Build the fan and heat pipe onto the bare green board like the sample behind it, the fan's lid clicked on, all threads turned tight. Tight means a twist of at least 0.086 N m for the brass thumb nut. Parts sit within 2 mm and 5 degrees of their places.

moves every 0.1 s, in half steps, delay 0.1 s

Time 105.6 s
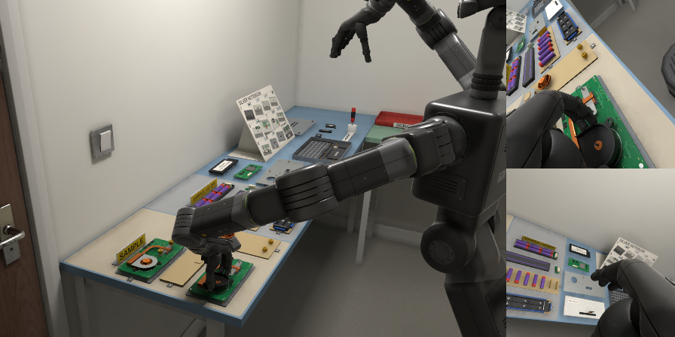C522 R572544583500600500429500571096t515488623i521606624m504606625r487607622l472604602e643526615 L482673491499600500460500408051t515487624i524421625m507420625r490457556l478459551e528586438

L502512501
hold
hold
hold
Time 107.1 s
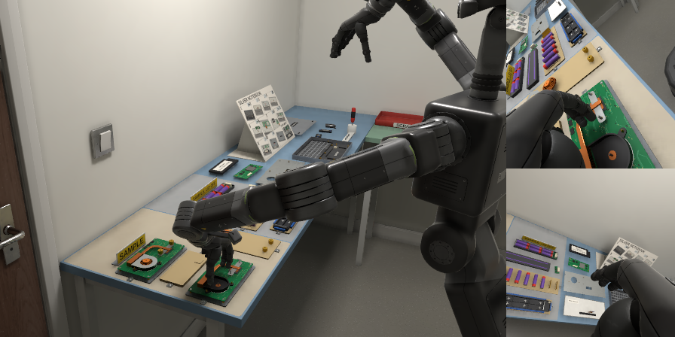C522 R572544583500600500429500571096t515488623i521606624m504606625r487607622l472604602e643526615 L482669496499600500461500408067t515494624i524412625m507412625r490458560l478460553e527585438

hold
Lr500501505l501501504
Lr500500502
hold
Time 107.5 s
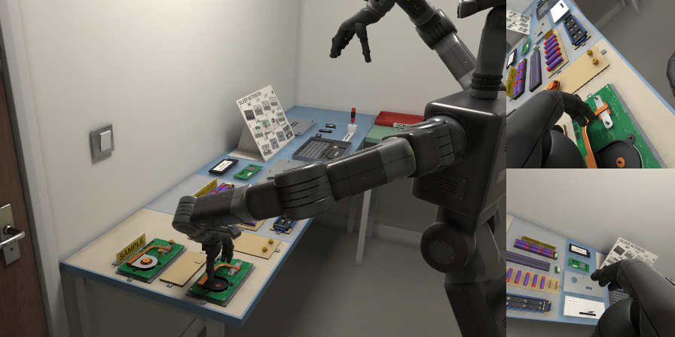C522 R572544583500600500429500571096t515488623i521606624m504606625r487607622l472604602e643526615 L482668497500600501461501408067t515494624i524412625m507412625r490460565l479461559e527586439

Lt500501500i499499500m499501500
Lt500504501i498494501m499511498
Lt500511500i495488500m498533481
Lt500515499i493486499m499540463
Lt500513498i493489498m501529457
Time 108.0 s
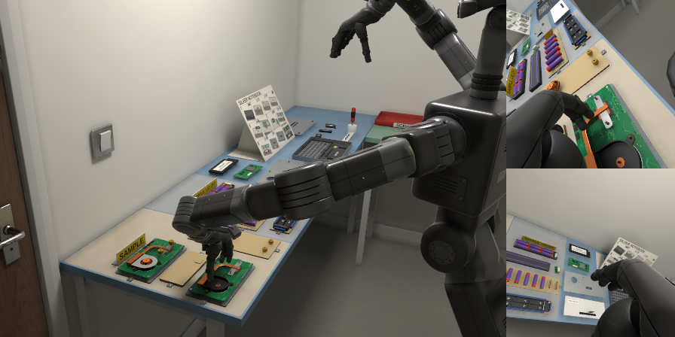C522 R572544583500600500429500571096t515488623i521606624m504606625r487607622l472604602e643526615 L482668497500600501461501408067t515502625i520403626m505435615r490460566l479461559e527586439

Lm501513471
hold
Lm500502493
hold
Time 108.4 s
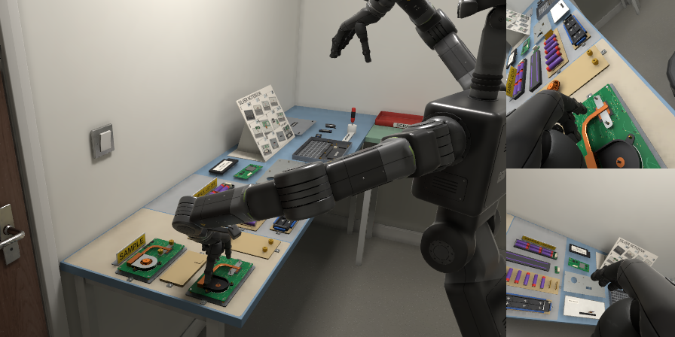C522 R572544583500600500429500571096t515488623i521606624m504606625r487607622l472604602e643526615 L482668497500600501461501408071t515512623i515394624m506456579r490460566l479461559e527586439

Lt500496501i500501500
L503496506500494500500t500488502i500506502
L503496515500488500500t500485501i500511502
L504496530500476500500t500486496i500515499
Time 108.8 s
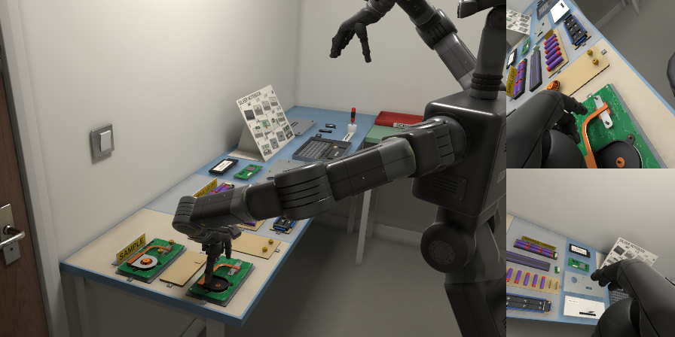C522 R572544583500600500429500571096t515488623i521606624m504606625r487607622l472604602e643526615 L482668498500600501463501407063t515505624i515398625m506457574r490460566l479461559e527585438

L505496541500466500500t500489491i500512497
L504496550500460500500t501488484i500509491
L503496552500458500500t501491486i501510484
L503494552500458500500t501489491i501511486
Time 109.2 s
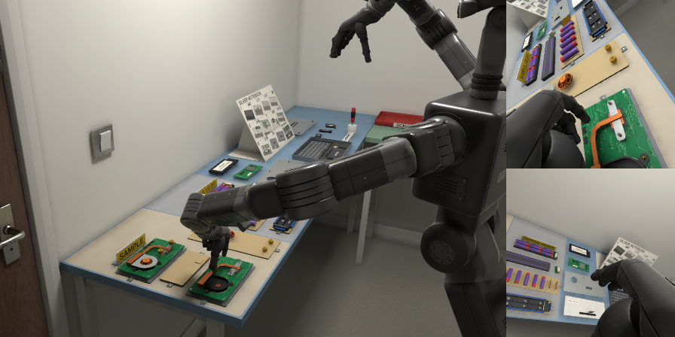C522 R572544583500600500429500571096t515488623i521606624m504606625r487607622l472604602e643526615 L483668505501600501484501401037t516488613i515415620m506457574r490460566l479461559e528585438

L505494553502458501500t501489496i501510491
L506496551502458501500t501490498i501510497
L506496551500456500500t501497499i501506499
L503494552500456500500i501505500e490490515
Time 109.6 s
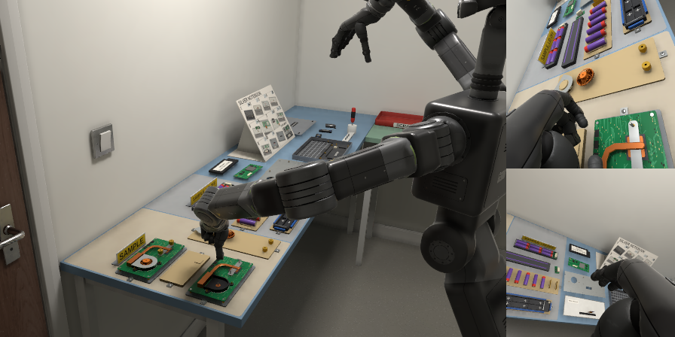C522 R572544583500600500429500571096t515488623i521606624m504606625r487607622l472604602e643526615 L483667515500600501511501401018t517476606i517429608m506457574r490460566l479461559e527585438

L503494552500456500500t500502500i500503500
L505496553502458501500t499500500
L505496553502458501500t500501500i500501500
L505496553502458501500t500498499i500503499m500500499r500500499l500500499
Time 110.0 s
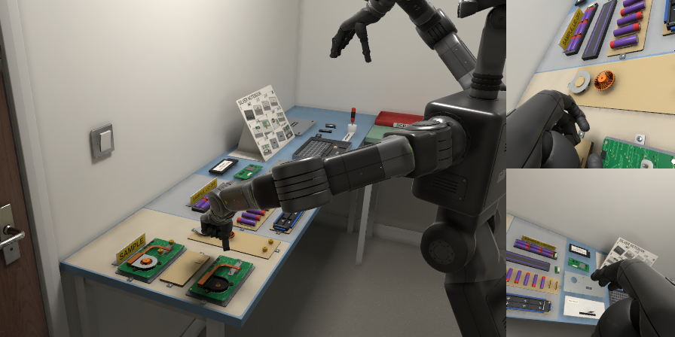C522 R572544583500600500429500571096t515488623i521606624m504606625r487607622l472604602e643526615 L483667526500600501541501409017t517477606i517432608m506457574r490460566l479461559e525583442

L503494552500456500500t501497500i500501500m501500500r500500501l500500501
L505496553500454500500t500498500i500502500r501500500l501500500
L503494552502456501500t500500501i500499501m500500501r500500501l501500501
L503496552501456503500t500499500i500499500
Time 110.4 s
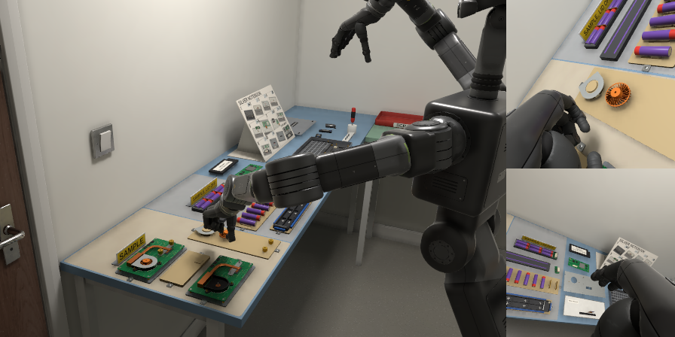C522 R572544583500600500429500571096t515488623i521606624m504606625r487607622l472604602e643526615 L484667535500600501562501422014t517475606i517434608m507457574r490460566l479461559e522585449

L502496554501456503500t500499500
L503500552501456503500e482514558
L503502552502456501500e483516564
L503510552502456501500
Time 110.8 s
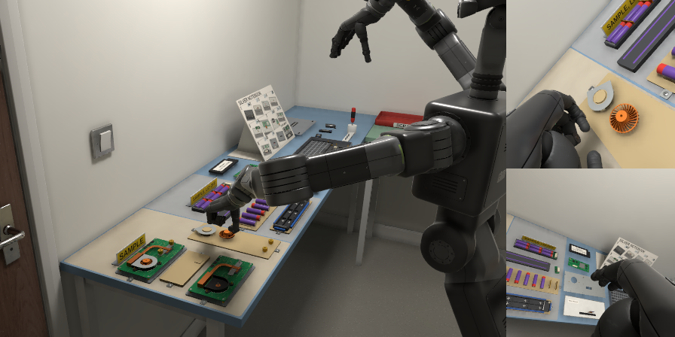C522 R572544583500600500429500571096t515488623i521606624m504606625r487607622l472604602e643527615 L484667544498600502581503442014t517474606i517432608m506457574r490460566l479461560e518588460

L503516552500458500500
L505518544500464500500
L505514532499472502500
L504508518499484502500
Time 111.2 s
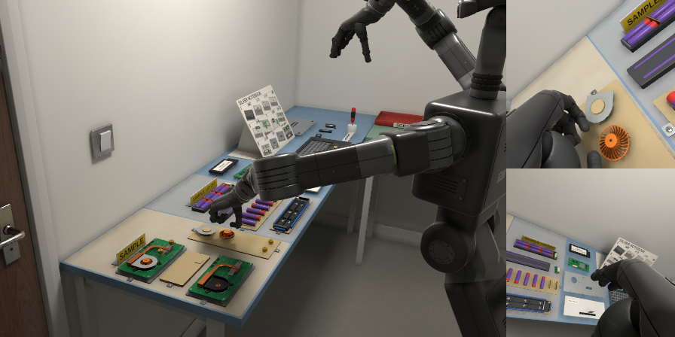C522 R572544583500600500429500571096t515488623i521606624m504606625r487607622l472604602e643526615 L484670554498600502593503464014t517474606i517432608m506457574r490460566l479461560e517593472

hold
hold
hold
hold
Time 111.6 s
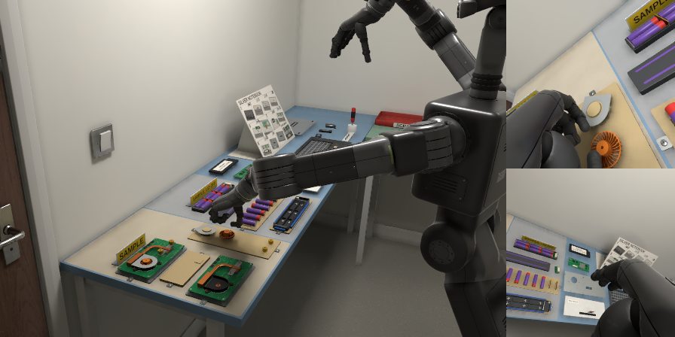C522 R572544583500600500429500571096t515488623i521606624m504606625r487607622l472604602e643526615 L484671555497600501595503469014t517474606i517432608m506457574r490460566l479461560e517594474

L503506499
L503514499
L505524498
L505526498
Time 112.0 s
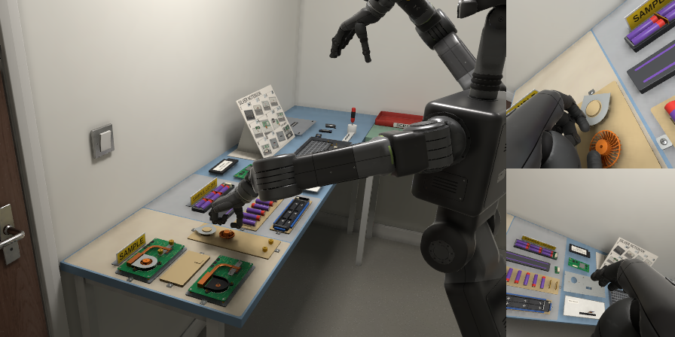C522 R572544583500600500429500571096t515488623i521606624m504606625r487607622l472604602e643526615 L484673555497600501595503469014t517474606i517432608m506457574r490460566l479461560e517595474

L505524498
L502516501
L502508501
hold
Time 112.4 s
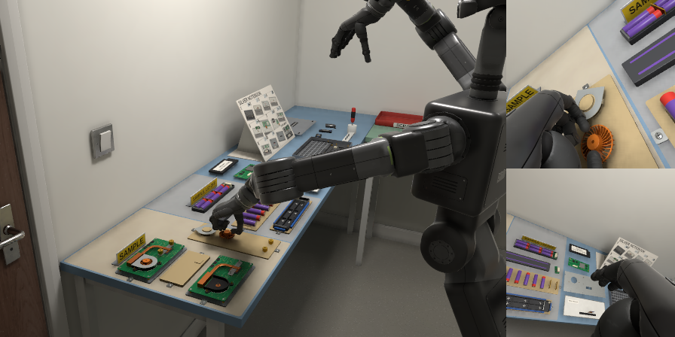C522 R572544583500600500429500571096t515488623i521606624m504606625r487607622l472604602e643526615 L484677555497600501595503469014t517474606i517432608m506457574r490460566l479461560e517597475

L503498499500498500500
hold
hold
Lt500495500i500505500
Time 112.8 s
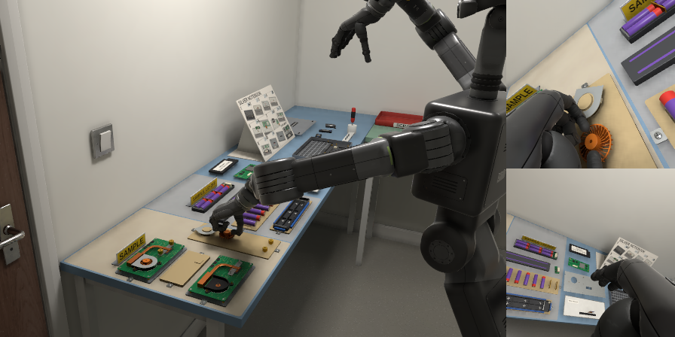C522 R572544583500600500429500571096t515488623i521606624m504606625r487607622l472604602e643526615 L484678555497600501595503469014t517474606i517432608m506457574r490460566l479461560e517597475

Lt500490500i501510500
Lt500498499i500502499m500500499r500500499l500500499
Lt500502500i500501500m500499500l500499500
Li500502499
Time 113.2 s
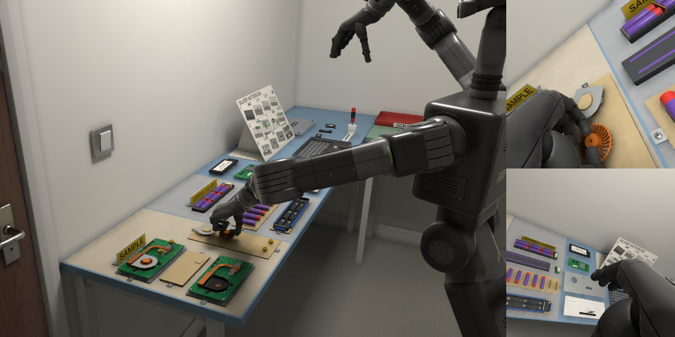C522 R572544583500600500429500571096t515488623i521606624m504606625r487607622l472604602e643526615 L484678555497600501595503469008t517470606i518437607m506457574r490460566l479461559e517597475

Lt501499499i501505499m500500498r500500498l500500498
Lm500500497r500500497l500500497
Lt500496500i500499500m500500501r500500501l500501500
Lt500499501i500499501m500500502
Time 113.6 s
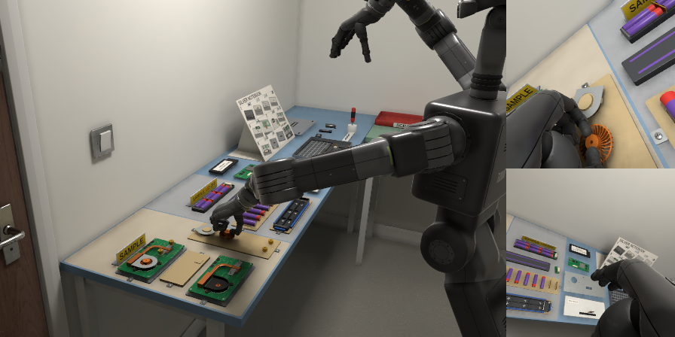C522 R572544583500600500429500571096t515488623i521606624m504606625r487607622l472604602e643526615 L484678555497600501595503469006t518469606i518440607m506456572r490460564l479461557e517597475

Lt500498500i500502500m500500501r500500501
Lt500498499i500505498m500500497r500500497l501499498
Lt500499499i500504498
L501494498t501498499i501504499m500500497r500500497
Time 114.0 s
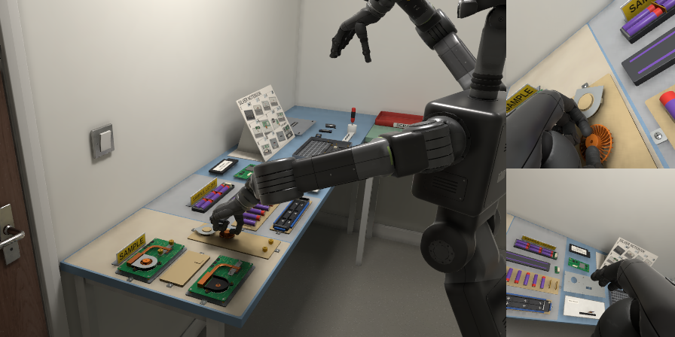C522 R572544583500600500429500571096t515488623i521606624m504606625r487607622l472604602e643526615 L484677555497600501595503469005t517468606i518440607m506456571r490460563l479460557e517597475

L503486499m500500497r500500497l500500498
L502474496502498501500t500497499m500500497l500500498
L502464492502492501500m500500497r500500497l500500498e496480491
L502462471500482500500
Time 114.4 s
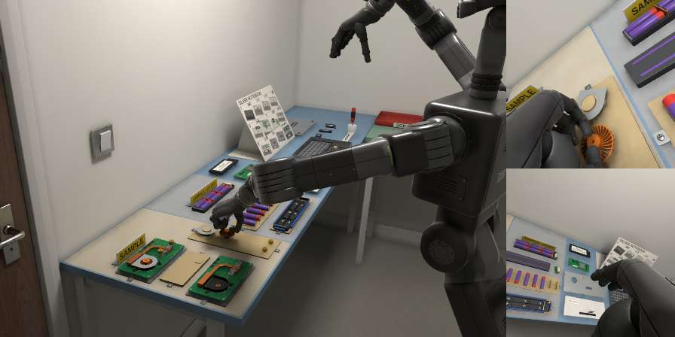C522 R571544583500600500429500571096t515488623i521606624m504606625r487607622l472604602e643526615 L484674554497600502596503471005t518468607i519440608m506456568r490460560l479460555e517595473

L502468442498472499500t500497498i500504498m500500497r500499498l500499498
L500480413498464499500t500496498i500505498m500499498
L499488394500460500500m500499498
L498496387500458500500r500499499l500499499
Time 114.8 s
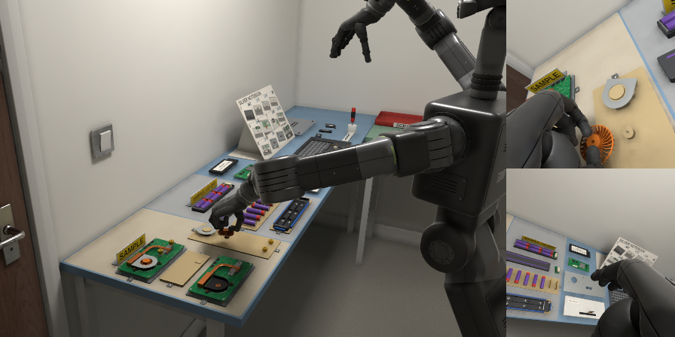C522 R572544583500600500429500571096t515488623i521606624m504606625r487607622l472604602e643526615 L484670537497600501600503495005t518468607i518440608m506455565r490459558l478459553e518593465

L498498383500458500500
L497498384500458500500
L498498383498458499500e520480435
L499498385498458499500
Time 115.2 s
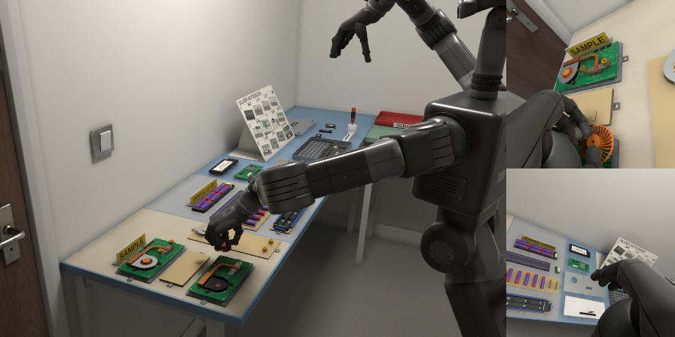C522 R572544583500600500429500571096t515488623i521606624m504606625r487607622l472604602e643526615 L483670518497600500598503519005t518468607i518440608m506455565r490458558l478459552e521590452

L499498385498458499500
L499500390500460500500
L499502399500464500500
L500506420500472500500
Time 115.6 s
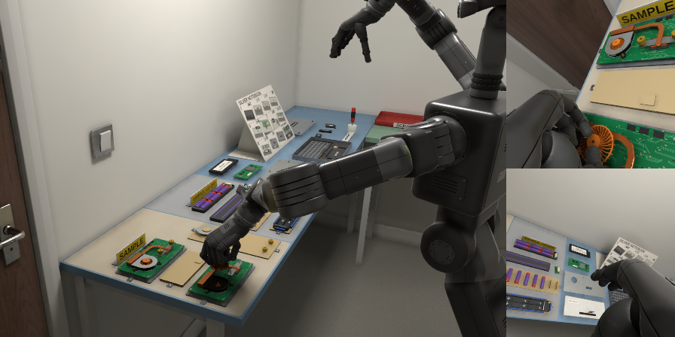C522 R572544583500600500429500571096t515488623i521606624m504606625r487607622l472604602e643526615 L483670497498600500590502544005t518468607i518440608m506455565r490458558l478459552e526587441

L500510445498480499500
L502510471498488499500
hold
L501500498
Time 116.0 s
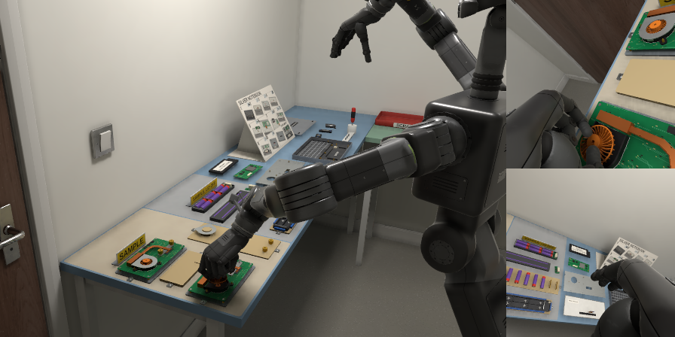C522 R572544583500600500429500571096t515488623i521606624m504606625r487607622l472604602e643526615 L483672490498600499585502553005t518468607i518440608m506455565r490458558l478459552e527586438

L502498501
hold
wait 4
L504500500506500506500
L504502500510500510500
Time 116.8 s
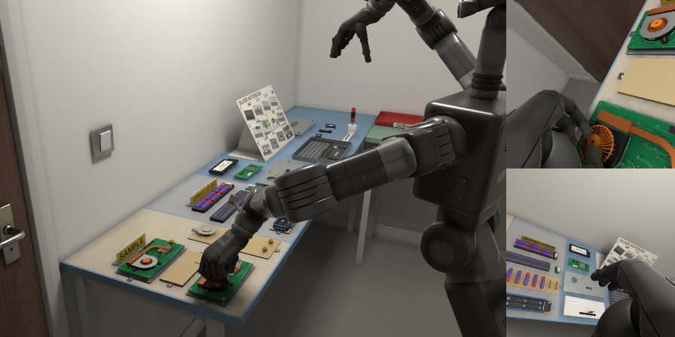C522 R572544583500600500429500571096t515488623i521606624m504606625r487607622l472604602e643526615 L483672490497600500585502552005t518468607i518440608m506455565r490458558l478459552e528586438

L505506498
L504508500506500506500
L503510499
L502510501
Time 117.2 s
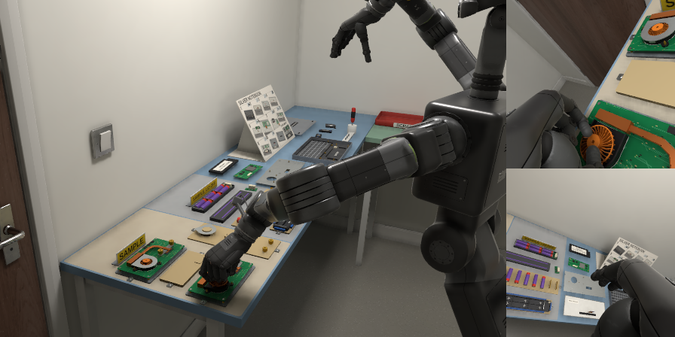C522 R572544583500600500429500571096t515488623i521606624m504606625r487607622l472604602e643526615 L483674490493600504585504553005t518468607i518440608m506455565r490458558l478459552e528587437

L502510501
L502508501
hold
L502500501
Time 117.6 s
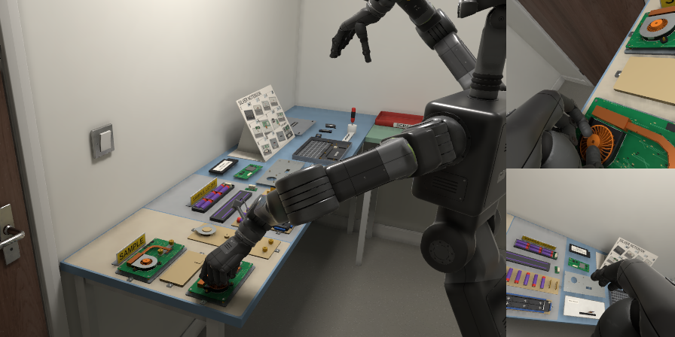C522 R572544583500600500429500571096t515488623i521606624m504606625r487607622l472604602e643526615 L483676490493600504585504553005t518468607i518440608m506455565r490458558l478459552e528587438

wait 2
Lt500498499i501503499
Lt500500501i500501500
L502500501500498500500t500501500i500499500
L502498501t500502500i500498500
L502490501t500503501i499497500
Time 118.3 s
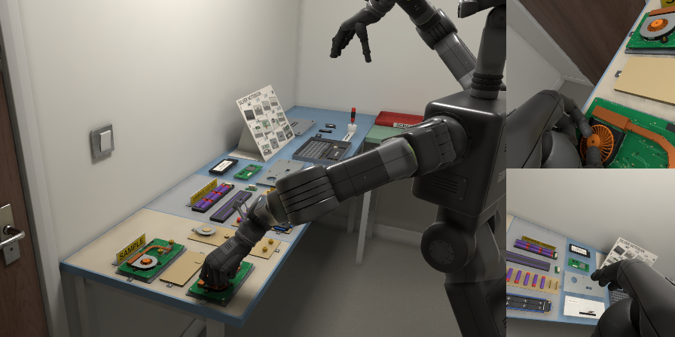C522 R572544583500600500429500571096t515488623i521606624m504606625r487607622l472604602e643526615 L483676490493600504585504553006t518469607i518439608m506455565r490458558l478459552e528587438

L500478504499500497500t500504500i499496500
L497464519497500494500t499506500i499493500m500501504r500500502l500501502
L493458533494500490500t499504499m500501507l501502505
L494462536494500490500m500501507r500501506
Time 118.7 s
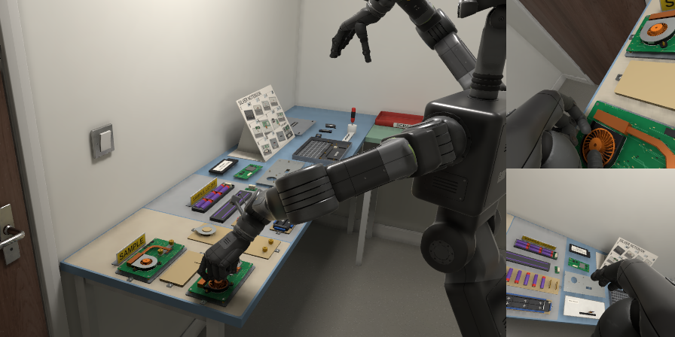C522 R572544583500600500429500571096t515488623i521606624m504606625r487607622l472604602e643526615 L482671492497600503585501553015t517475607i517433608m506456568r490458559l478460554e527587439

L496472528495500493500m500500505l500500503
L499486515m500500503r500501505l500500502
L501492507i500500499r500500502l500500502
Lr500500502
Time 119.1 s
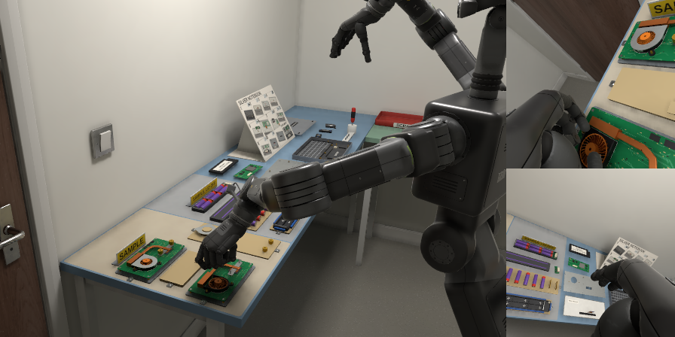C522 R572544583500600500429500571096t515488623i521606624m504606625r487607622l472604602e643526615 L482668496500600500585500553016t517475606i517432608m506457573r490460565l478460558e526587441

Lm500500501
hold
L503498499t500500501i500499502m500500501
Lt501506509i500491511m499499512
Lt501518516i502478517m498486534
Lt500530516i502468514m499463547
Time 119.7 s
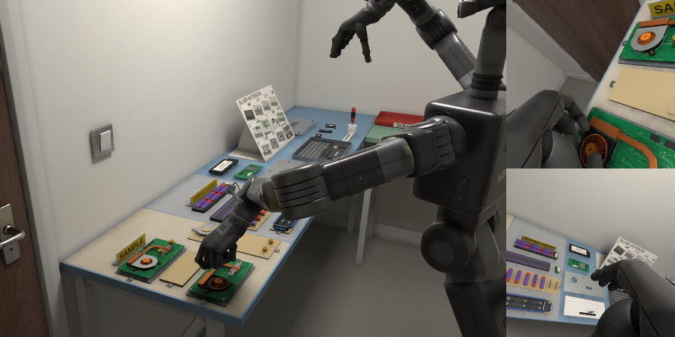C522 R572544583500600500429500571096t515488623i521606624m504606625r487607622l472604602e643526615 L482668496500600501585500553021t517478612i517426615m506457581r490459566l478460559e526587441

Lt500529509i505473506m501442538
Lt498520501i506486500m502455518
Lt498509498i505496499m502473502
Lm500488499
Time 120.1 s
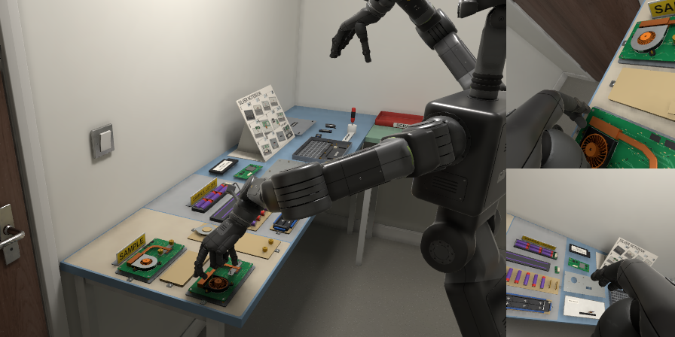C522 R572544583500600500429500571096t515488623i521606624m504606625r487607622l472604602e643526615 L482668496500600501585500553096t517510624i523395625m506402626r490459566l478460559e526587441

hold
Lt499496501i500503501m500502500
L499498511t499489501i500509501m500510500
L496496523500498500500t500484501i500514501m500512500
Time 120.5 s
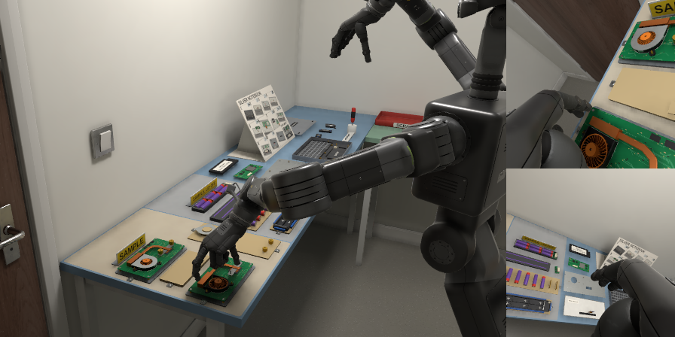C522 R572544583500600500429500571096t515488623i521606624m504606625r487607622l472604602e643526615 L482668496500600501585500553096t515510624i524396625m506397625r490459566l478460559e526587441

L491496554t500487500i500512500m500512500e477510551
L486494584500496500500t500489500i500510500m500512500e468514576
L479494616i500510500m500511500e462522607
L476494635497496501500t500494500i500504500m500505500e465526627
